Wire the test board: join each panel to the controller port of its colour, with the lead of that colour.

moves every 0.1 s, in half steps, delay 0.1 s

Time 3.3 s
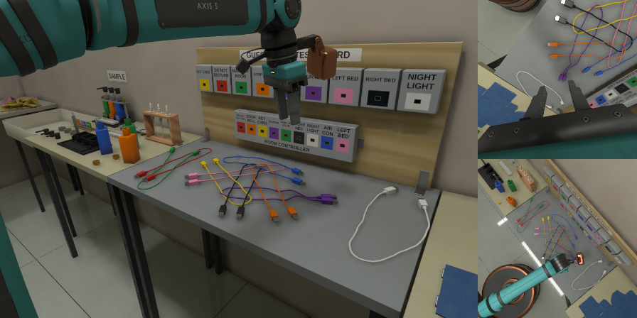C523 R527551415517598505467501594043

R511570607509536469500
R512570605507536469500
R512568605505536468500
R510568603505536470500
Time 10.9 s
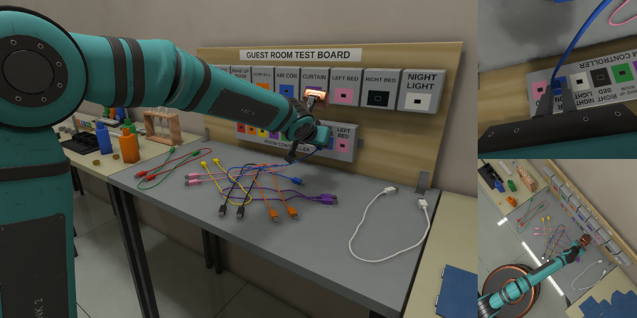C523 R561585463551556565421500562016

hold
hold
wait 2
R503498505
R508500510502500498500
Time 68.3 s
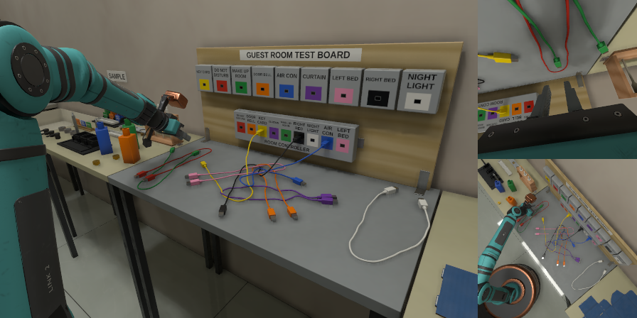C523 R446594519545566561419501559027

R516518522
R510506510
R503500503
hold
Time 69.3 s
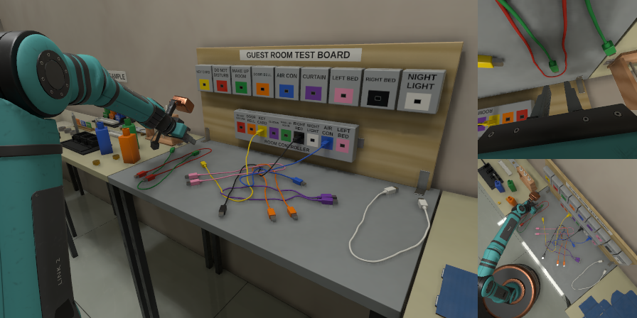C523 R449598524543567561419500558027

R513548517517492487500
R510548512514494491500
R507542508511496494500
R502532502507498497500
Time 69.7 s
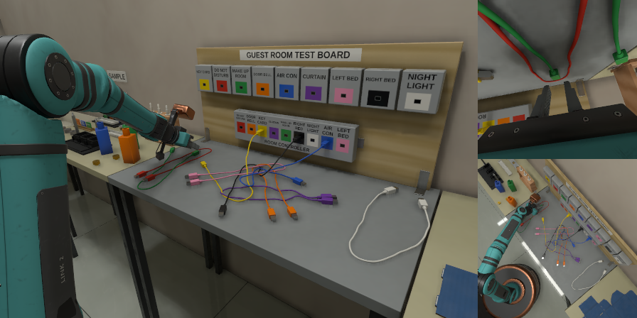C523 R451605527545559567417500555027

R500522500
R500512500
R500506498
hold
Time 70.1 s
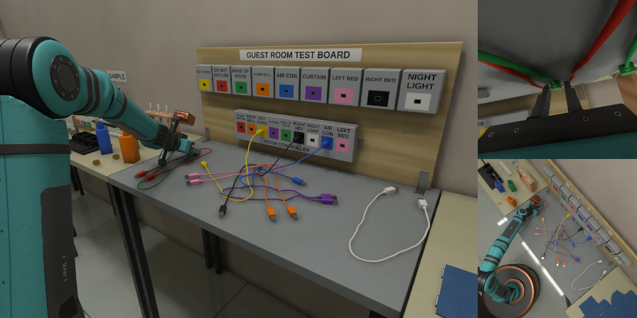C523 R451610528545556569416500555027

hold
hold
R498496498500500500473
hold
hold
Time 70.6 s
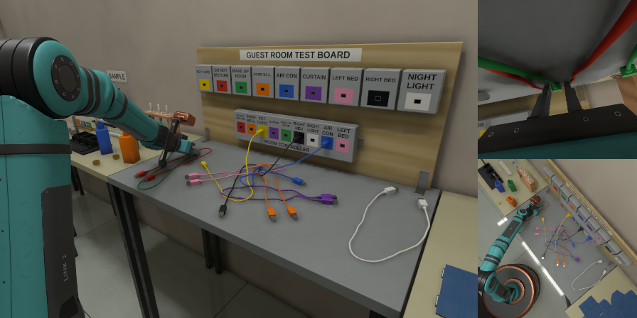C523 R452611528545556569416500555017

hold
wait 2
R501470494
R504440491
R515402481500502500500
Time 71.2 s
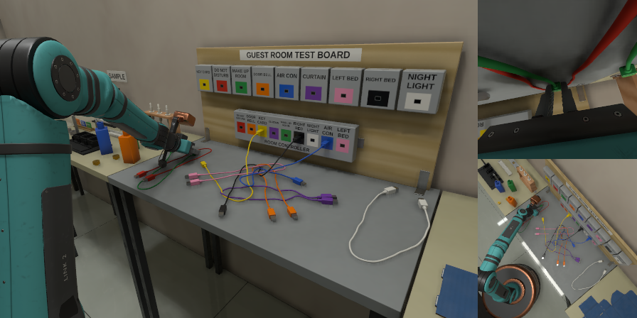C523 R452610528545556569416500555016

R527382469
R549380453500504500500
R569396437500504500500
R589422423
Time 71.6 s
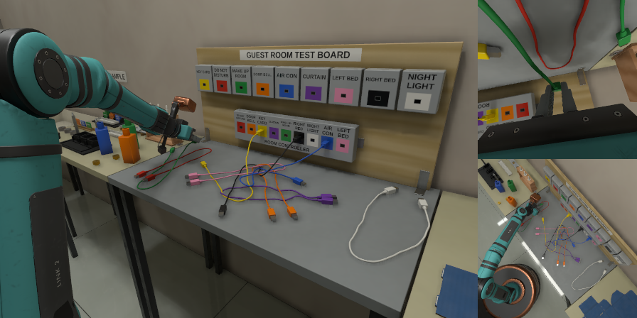C523 R455594524546557569417500555016

R601446416500504500500
R610468410500504498500
R615480407500506498500
R615484405500506500500
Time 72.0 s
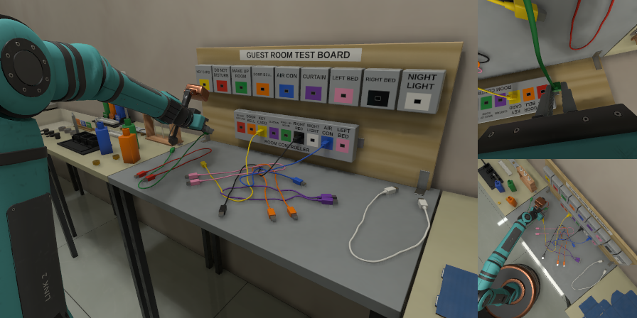C523 R473583509547556568418500557016

R615488405500506500500
R615486405
R617490407500504500500
R620490410500506500500
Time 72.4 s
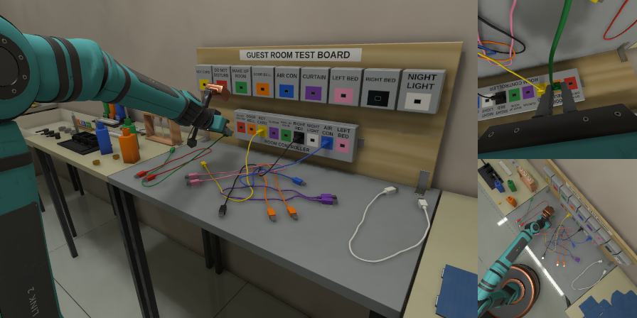C523 R492582494549556567419500559016

R622494418
R630500441498506500500
R632506466
R625516501498504500500
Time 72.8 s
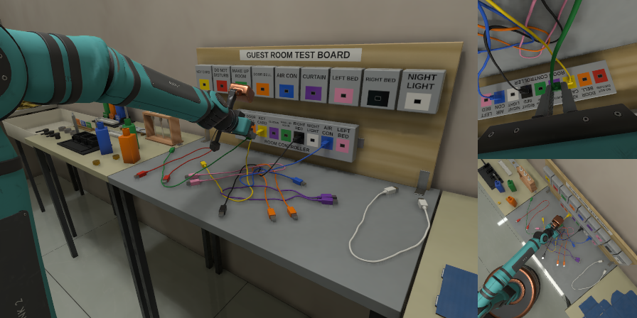C523 R509581483550557565421499561016

R609520526500504498500
R581520534
R552512532
R527504518
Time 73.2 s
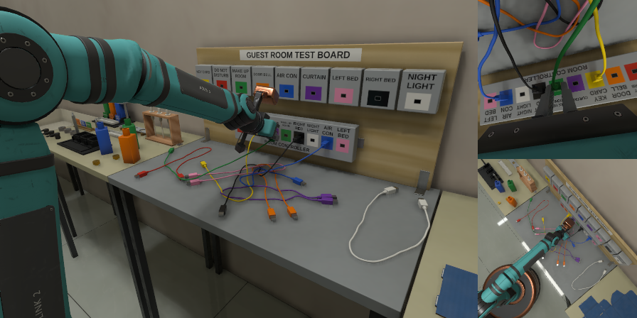C523 R528585485551557564422500563016

R512500509
hold
hold
hold
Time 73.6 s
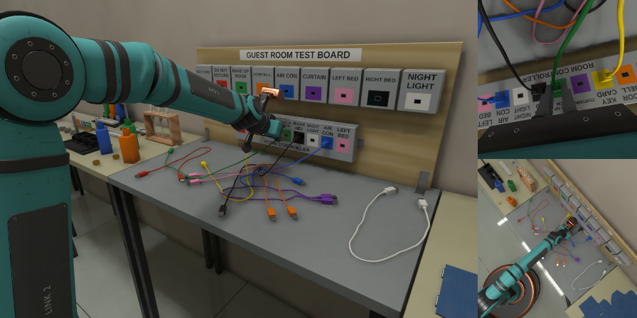C523 R532586488552557564422500563016

R498498500
hold
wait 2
R505498505500500502500
R510498510497500503500
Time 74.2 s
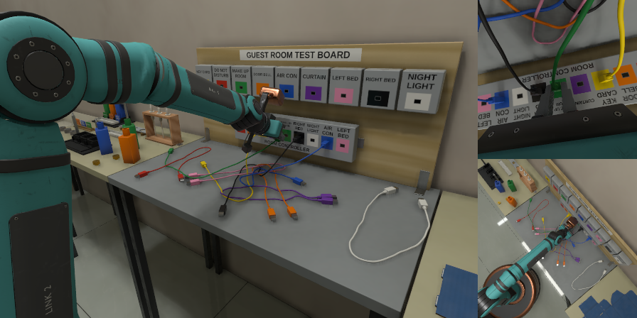C523 R532586488552557564422500563016

R515498516
R515498518
R513496513
R510496510
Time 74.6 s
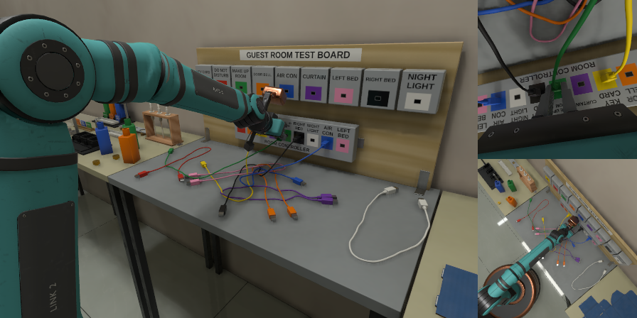C523 R534586491551558563422500563016

hold
hold
hold
hold
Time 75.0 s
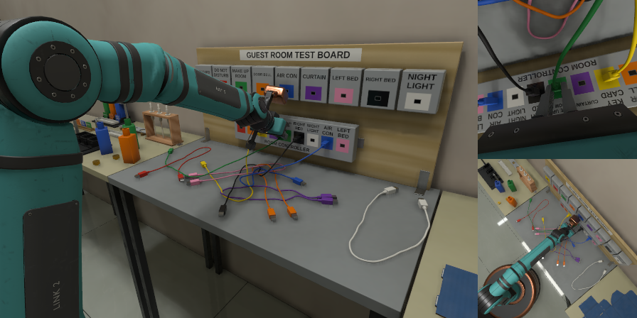C523 R535586492551558563422500563016

R505498505
R510498512
R511498515
R510498512
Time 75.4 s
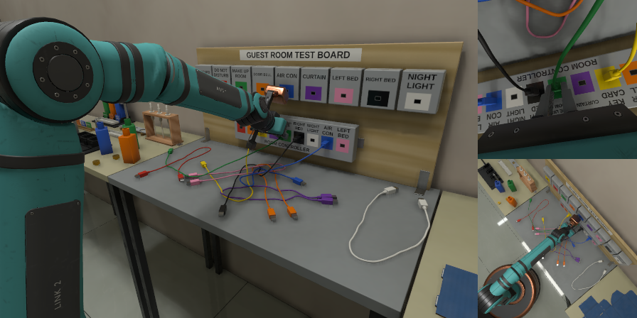C523 R536586493551559563422500563016

R508498508502500498500
hold
R507498508
hold
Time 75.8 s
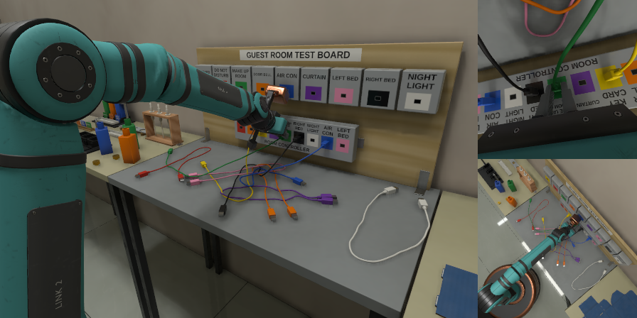C523 R536586494551558563422500563016

hold
hold
R500496500
R498498498
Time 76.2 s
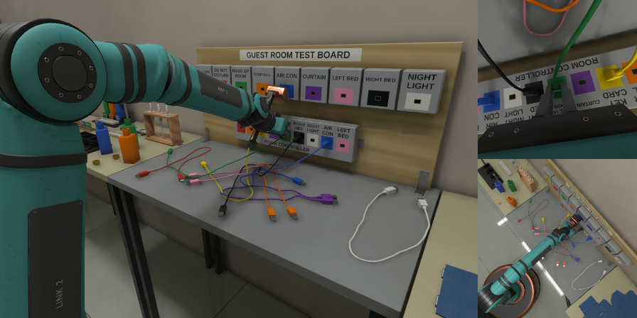C523 R536586494552557564422500563016

R497498495498500502500
hold
hold
hold
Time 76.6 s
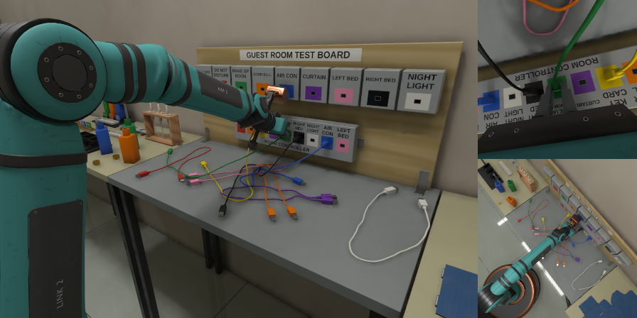C523 R536586494551557564422500563016

hold
hold
R497498495498500502511
hold
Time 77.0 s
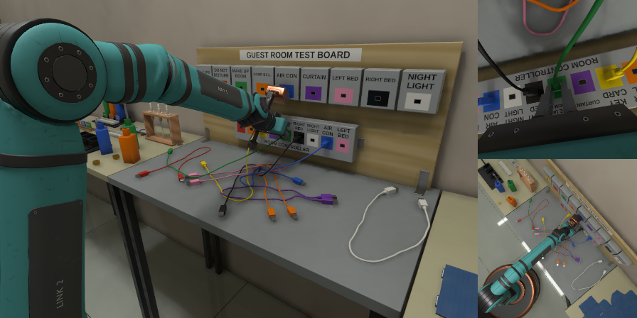C523 R536586494552557564422500563024

hold
hold
hold
hold
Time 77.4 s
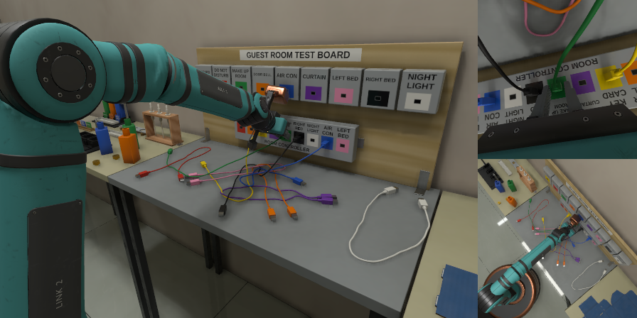C523 R536586494551558563422500563027

R489480483500502500500
R479464465500504500500
R468448432500514502500
R462444404498526502500
R467450380497538503500
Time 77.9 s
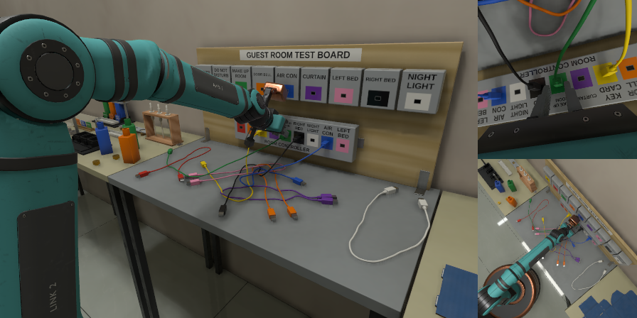C523 R534582489553559562424500565027

R479458364497546503500
R499476356497550503500
R514492352495552503500
R527508350495554505500
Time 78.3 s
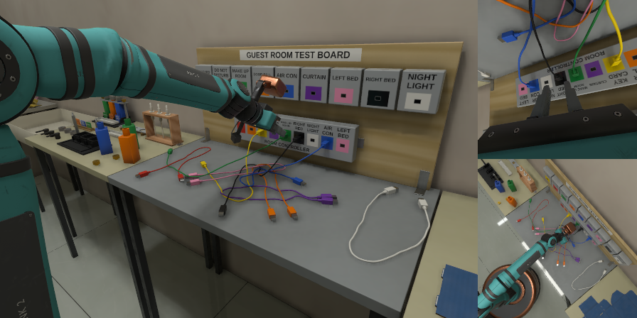C523 R530575466565561546443499582027

R533520350497554505500
R537528352497554505500
R542536358497552505500
R552550374497552505500
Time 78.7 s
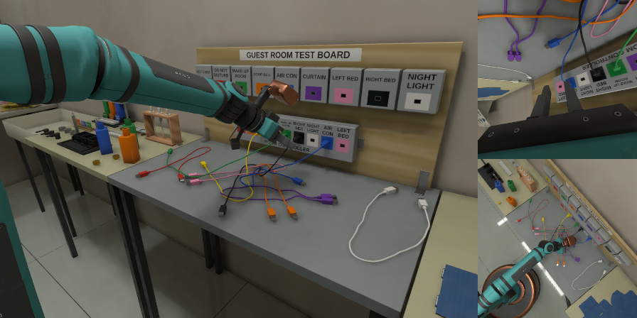C523 R535579443573563524469499595027

R562564397497552505500
R566578435497550505500
R564580471499546504500
R549566499499536504500
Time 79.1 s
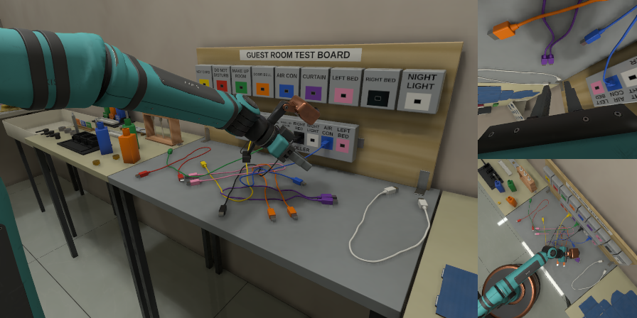C523 R543587428575566505494500600027

R533548509500524502500
R517526508500514502500
R507510504
R504502501
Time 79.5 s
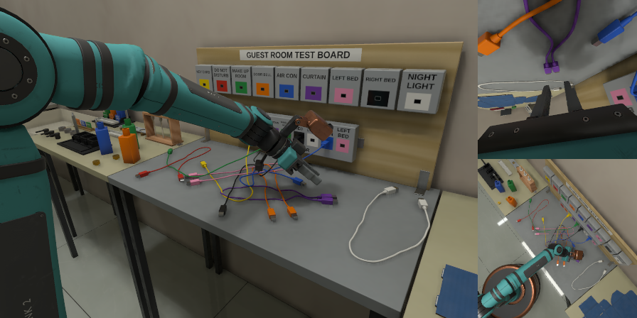C523 R550597429574567493510500599027

hold
hold
hold
hold
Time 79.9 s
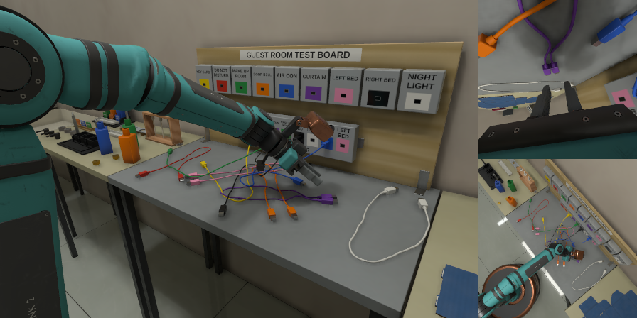C523 R550597429574567492511500599027

R500512502498502491495
R503528507497506485500
R504544509496508479500
R504550509497508477500
R503548507498506481500
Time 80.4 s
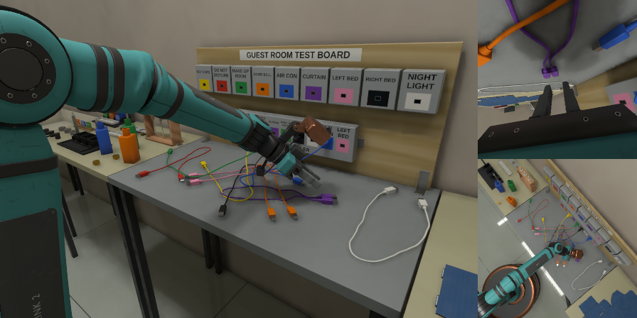C523 R551601430577562489514500599022

R500542502
R501530494
R501520486
R500510480
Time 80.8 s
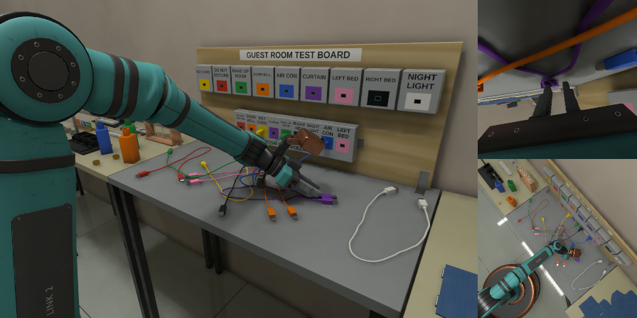C523 R551609431582556486516500599022

R499502477
R498500479
R499498485
hold
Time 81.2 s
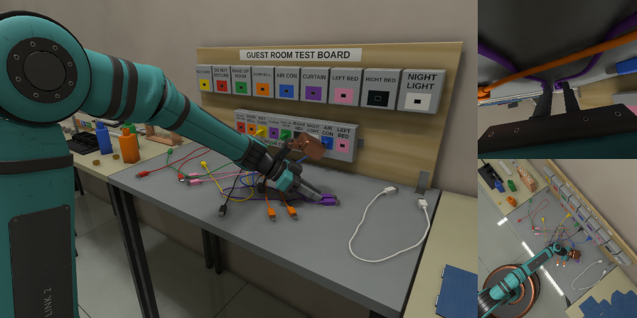C523 R551610428582556486516500599022

R499498494
hold
hold
hold
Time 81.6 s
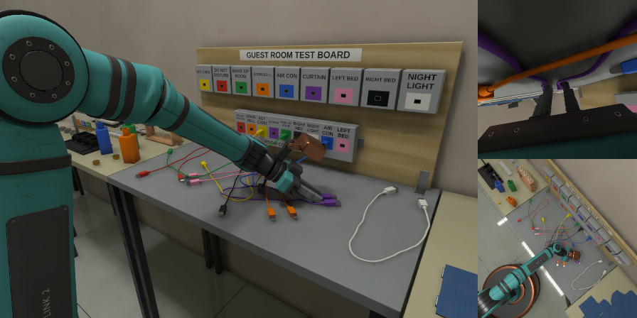C523 R551610427582556486516500599022

hold
hold
R501498504
R502498509
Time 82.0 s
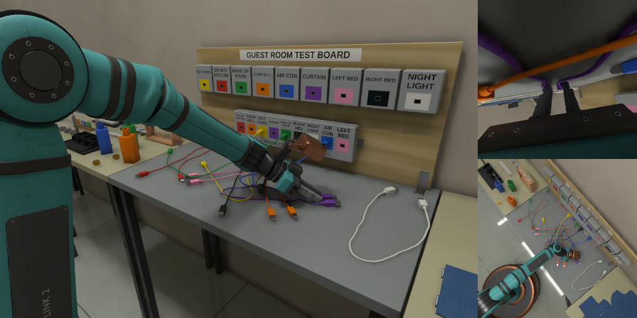C523 R551610427582556486516500599022

R508498512
R512498509
R520498502
R523498497
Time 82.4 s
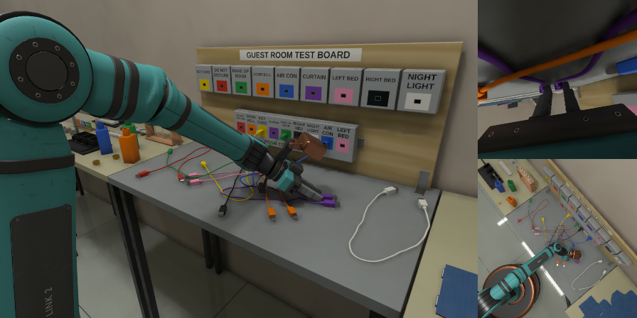C523 R552610429582556486516500599022

R522498495
R517496496
R513498497
hold
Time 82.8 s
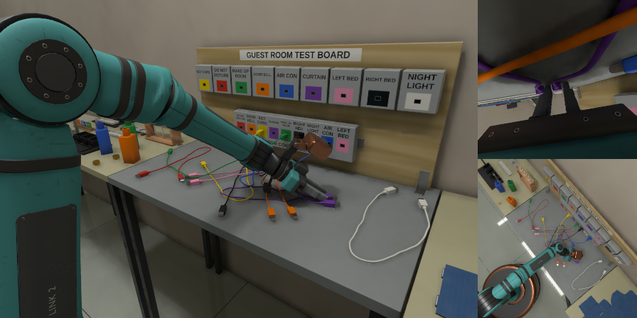C523 R556610428582556486516500599022

R503498497
hold
R500496498500500500478
hold
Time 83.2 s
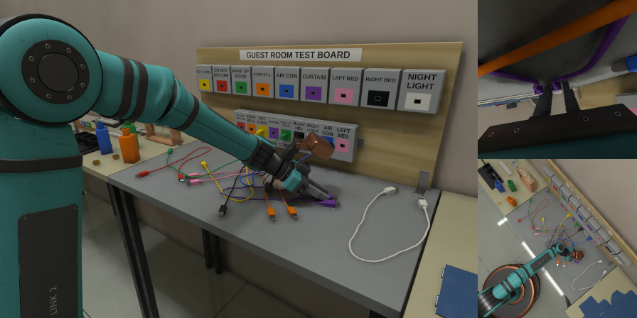C523 R557610428582556486516500599022

hold
R498498498
hold
hold
hold
